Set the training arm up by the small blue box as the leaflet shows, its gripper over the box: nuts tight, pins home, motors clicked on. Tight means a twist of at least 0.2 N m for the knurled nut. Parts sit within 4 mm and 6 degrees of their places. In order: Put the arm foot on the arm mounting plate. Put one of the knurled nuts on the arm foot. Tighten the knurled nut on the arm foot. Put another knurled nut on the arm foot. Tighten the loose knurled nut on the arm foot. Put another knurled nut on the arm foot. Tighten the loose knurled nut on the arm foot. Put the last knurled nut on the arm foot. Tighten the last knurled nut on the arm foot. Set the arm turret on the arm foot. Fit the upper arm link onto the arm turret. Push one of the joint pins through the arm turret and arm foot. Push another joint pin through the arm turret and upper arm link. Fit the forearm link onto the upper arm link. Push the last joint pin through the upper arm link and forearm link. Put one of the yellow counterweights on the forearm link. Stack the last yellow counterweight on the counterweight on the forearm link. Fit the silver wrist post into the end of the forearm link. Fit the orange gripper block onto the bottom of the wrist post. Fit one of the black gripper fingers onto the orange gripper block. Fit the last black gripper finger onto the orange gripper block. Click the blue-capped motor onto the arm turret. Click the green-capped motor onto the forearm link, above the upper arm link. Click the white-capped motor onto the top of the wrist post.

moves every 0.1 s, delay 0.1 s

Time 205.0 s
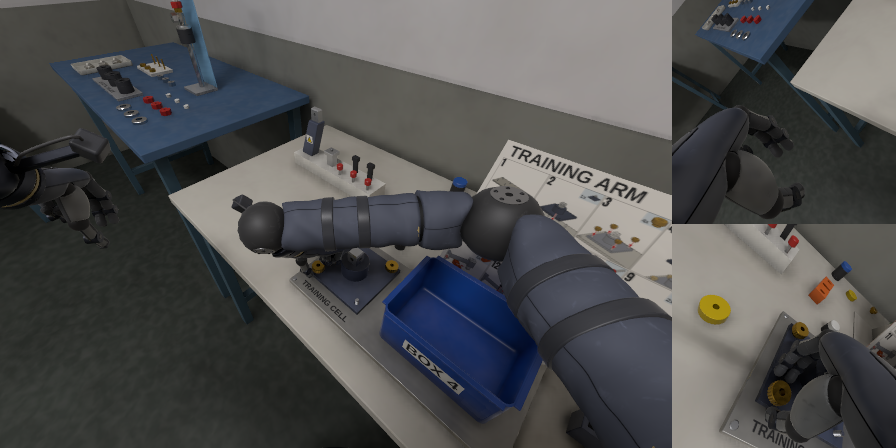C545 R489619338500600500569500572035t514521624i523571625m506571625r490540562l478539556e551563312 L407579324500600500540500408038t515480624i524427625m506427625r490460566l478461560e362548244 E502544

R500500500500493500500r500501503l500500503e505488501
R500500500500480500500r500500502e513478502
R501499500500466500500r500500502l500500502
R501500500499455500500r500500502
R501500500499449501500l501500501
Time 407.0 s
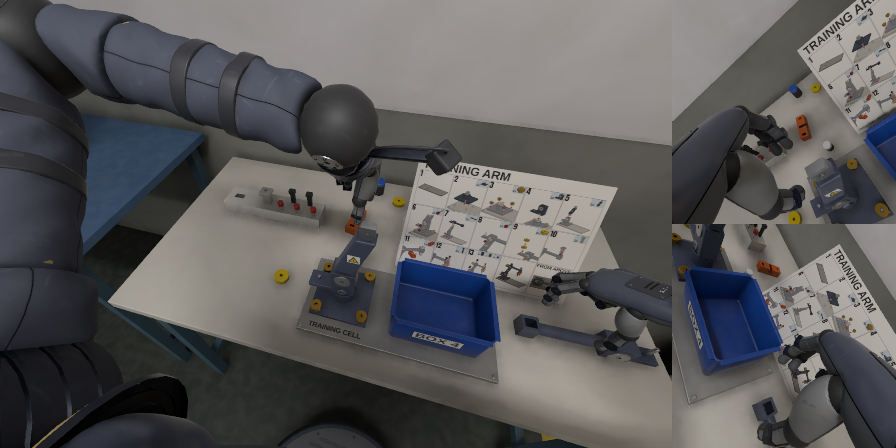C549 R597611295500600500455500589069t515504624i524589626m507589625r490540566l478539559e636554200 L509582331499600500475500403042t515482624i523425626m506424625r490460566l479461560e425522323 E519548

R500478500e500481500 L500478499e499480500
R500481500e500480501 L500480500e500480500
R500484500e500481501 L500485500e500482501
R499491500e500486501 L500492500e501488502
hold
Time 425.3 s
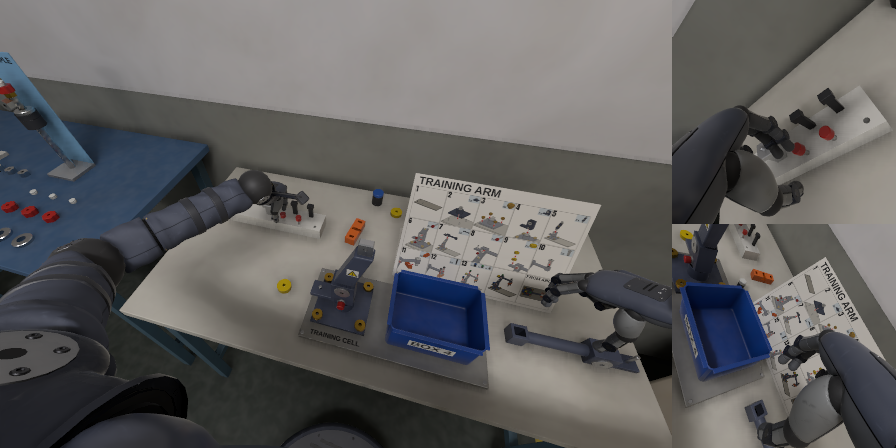C549 R597612295500600500456500590069t515504624i524589626m507589625r490540566l478539559e636555200 L455650395493600502492501400034t515478624i524429625m506429626r490460566l478461560e405593307 E519548

L499503524499492493500
L500502511500496497500
hold
L500501500
hold
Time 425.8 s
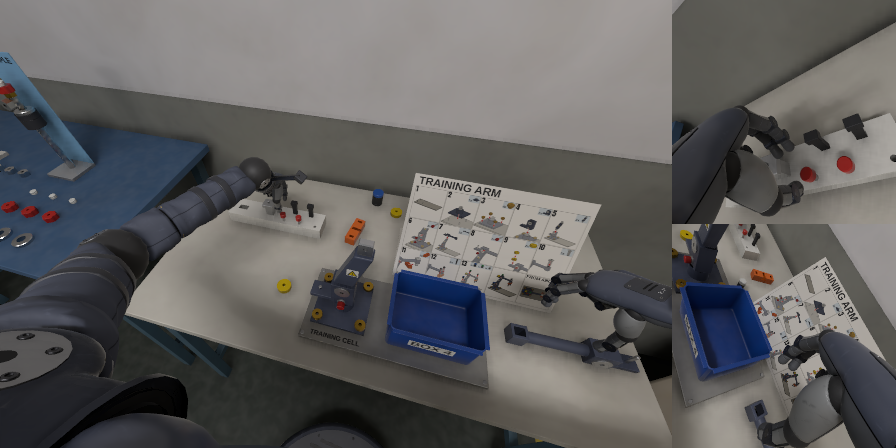C549 R597612295500600500456500590069t515504624i524589626m507589625r490540566l478539559e636555200 L455651401500600500500500400034t515478624i524429625m506429626r490460566l478461560e410594310 E519548

hold
L500508499
L500517498
L500521498
L500521499
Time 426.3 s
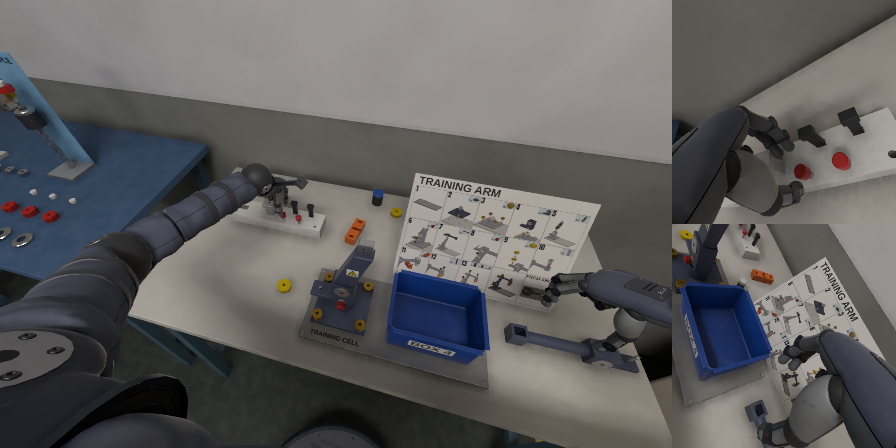C549 R597612295500600500456500590069t515504624i524589626m507589625r490540566l478539559e636555200 L455658401499600500500500400034t515478624i524429625m506429626r490460566l478461560e411596310 E519548

L500517500500500499500
L500512500
L500506500
hold
hold
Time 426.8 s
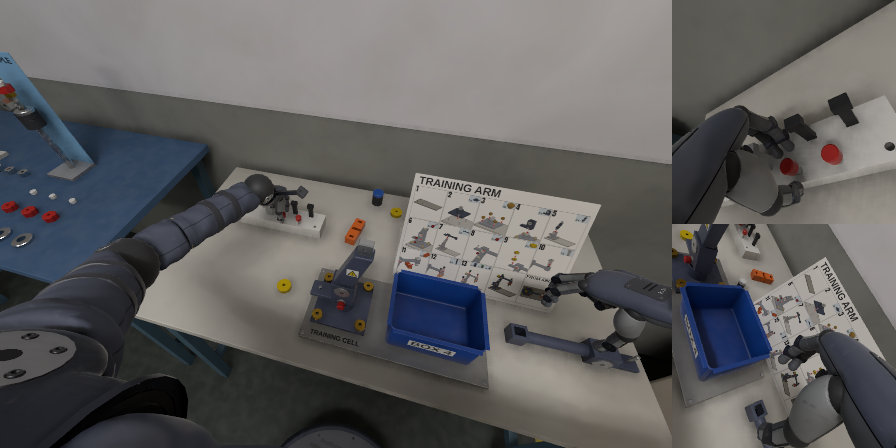C549 R597612295500600500456500590069t515504624i524589626m507589625r490540566l478539559e636555200 L455662401500600500500500400034t515478624i524429625m506429626r490460566l478461560e413598309 E519548

Lt500496500i499504500m500505500
Lt500495500i499505500
Lt500495500i500505500m500506500
Lt500495500i500505500m500506500
Lt500496500i500505500m500506500
Lt500496500i500505500m500506500
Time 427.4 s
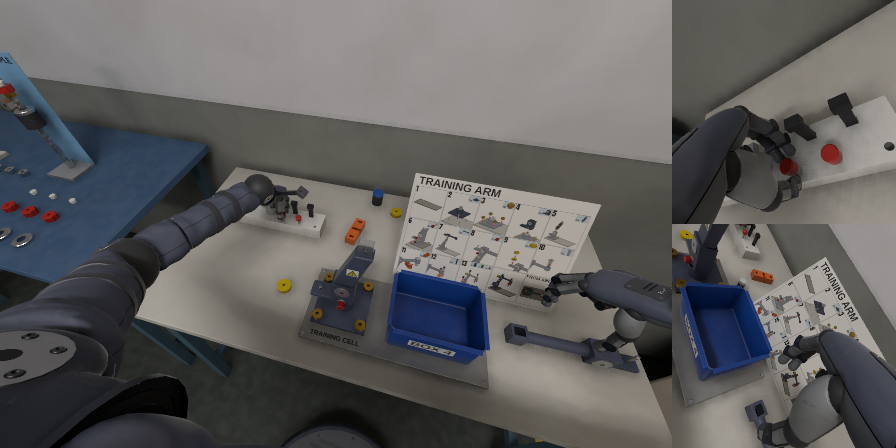C549 R597612295500600500456500590069t515504624i524589626m507589625r490540566l478539559e636555200 L455662401500600500500500400017t515470624i524437626m506438626r490460566l478461560e413598309 E519548

Lt500496500i500505500m500506500
Lt500495500i500505500m500506500
Lt500500499i500506500m500501499
Lt500496499i500502499m500502498
Lt501491497i499503498m500504497r500500499l501500498
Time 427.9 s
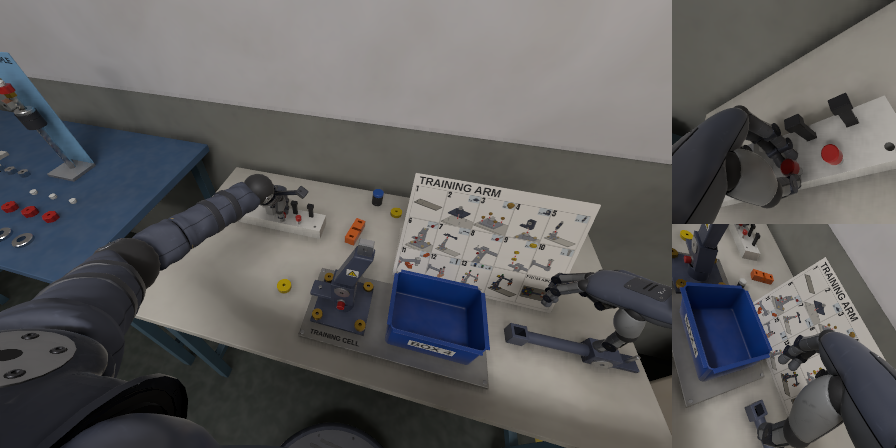C549 R597612295500600500456500590069t515504624i524589626m507589625r490540566l478539559e636555200 L455662401500600500500500400013t515470625i524442626m506442625r490460566l478461560e413598309 E519548

Lt501488497m500505498r500500497
Li499504499l501500497
Lr500500497
Lt501491498r500500497l501500497
L500500500i499505498r500500497
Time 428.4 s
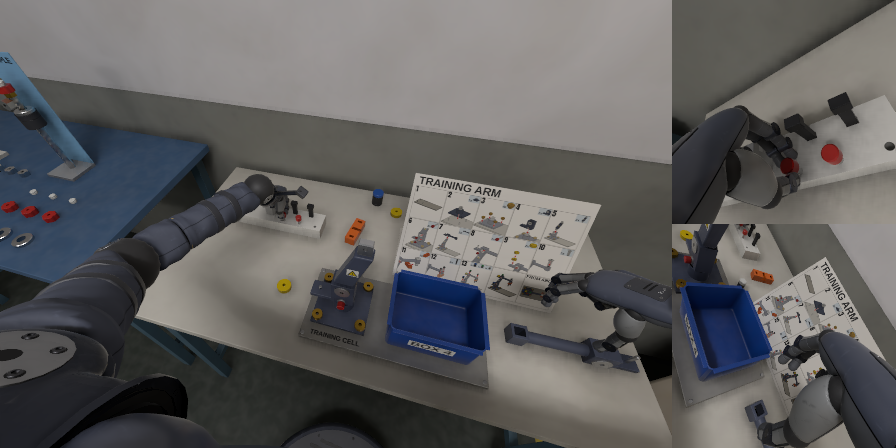C549 R597612295500600500456500590069t515504624i524589626m507589625r490540566l478539559e636555200 L455662401500600500500500400012t515468624i524441626m506442625r490460562l479461556e413598309 E519548

hold
L500499500r500500497l500500498
L500492500
L500484500
L500478500r500499498l500499498
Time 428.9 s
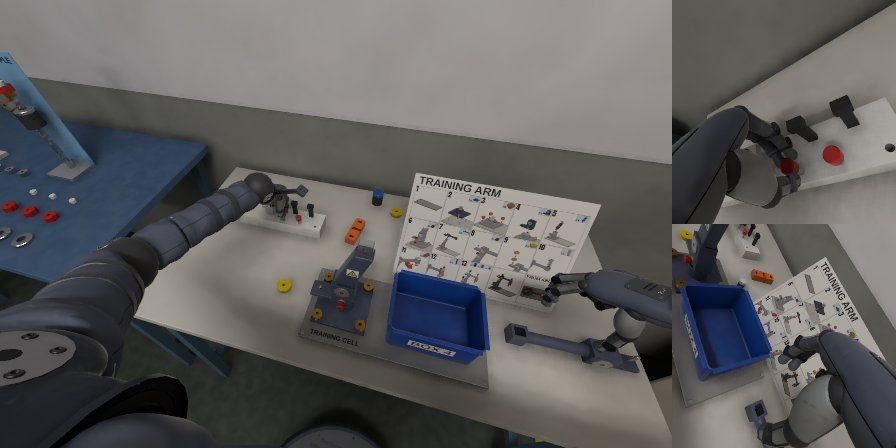C549 R597612295500600500456500590069t515504624i524589626m507589625r490540566l478539559e636555200 L455659401500600500500500400012t515468624i524441625m506442625r490460558l479461553e412597309 E519548

L499476499
L500479500
L500485500r499499499l500499499
L500492500
hold
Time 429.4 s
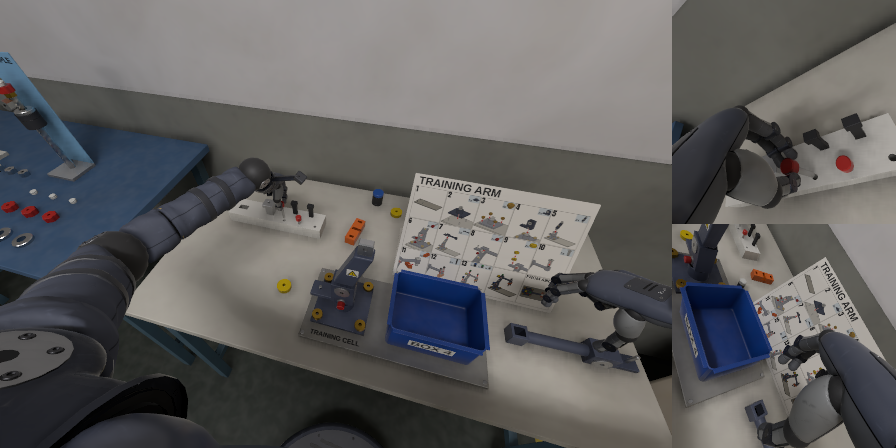C549 R597612295500600500456500590069t515504624i524589626m507589625r490540566l478539559e636555200 L455650401500600500500500400012t515468624i524441625m506442625r490458556l478458551e409594310 E519548

Lr500498499l500499499
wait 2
R500495500e500496500 L500495500e498492501
R500487500e500487500 L500487500e498484501
R500480499e500480500 L500479500e499480500
R499475499e500479500 L500475499e499478500
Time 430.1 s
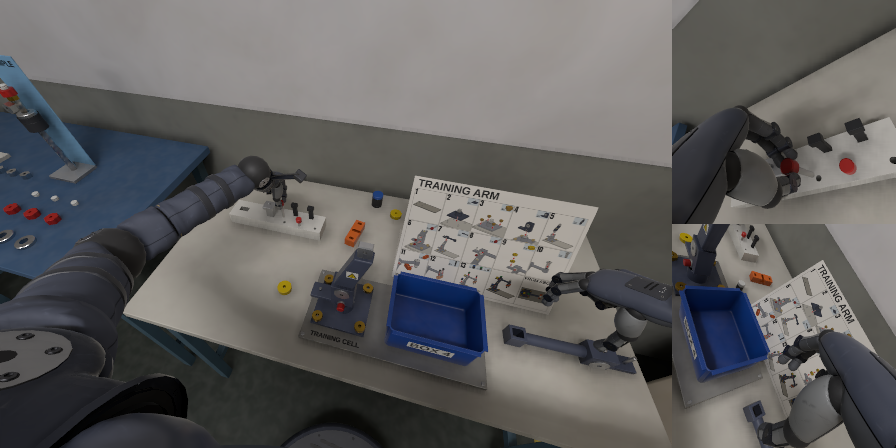C549 R597611295500600500456500590069t515504624i524589626m507589625r490540566l478539559e636554200 L455649401500600500500500400012t515468624i524441625m506442625r490457556l478458551e409593310 E519548

R499475499e500479500 L499475500e499478500
R500479500e500480500 L499478500e500479500
R501481500e500479500 L500480500e500479500
R500485500e500480501 L501484500e501481500
R500491500e500487501 L500491500e501488500
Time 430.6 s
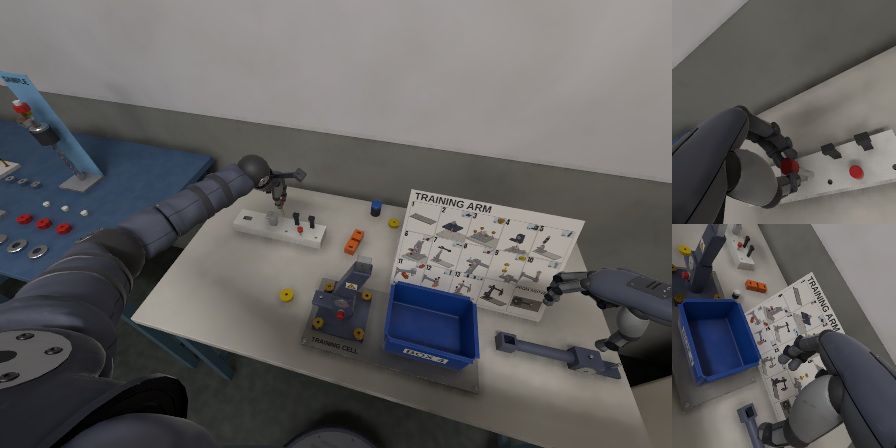C549 R597611295500600500456500590069t515504624i524589626m507589625r490540566l478539559e636554200 L455649401500600500500500400012t515468624i524441625m506442625r490457556l478458551e409593310 E519548

hold
hold
hold
hold
L502489494503503503500
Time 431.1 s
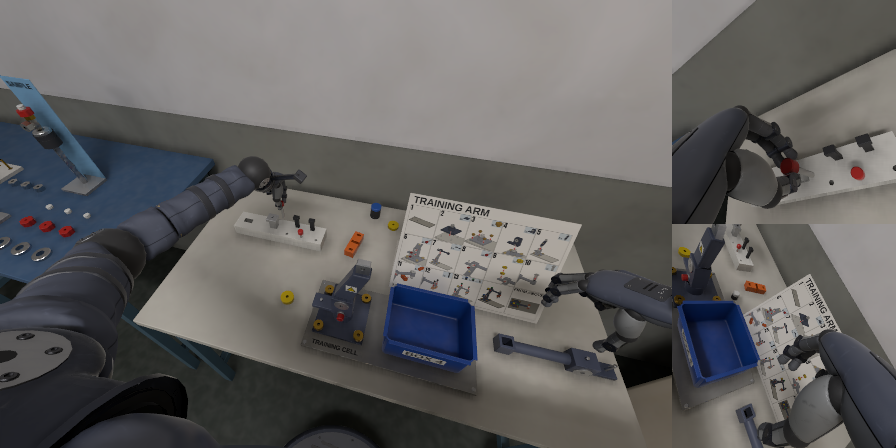C549 R597612295500600500456500590069t515504624i524589626m507589625r490540566l478539559e636554200 L455649400500600500499500400012t515468624i524441625m506442625r490457556l478458551e409593310 E519548

L506479486507506506500
L510474473511509509500
L513473462514512512500t501489497m500504499
L516476452516514512500t501488496i499506498
L518483445517514512500t501487496m500505498
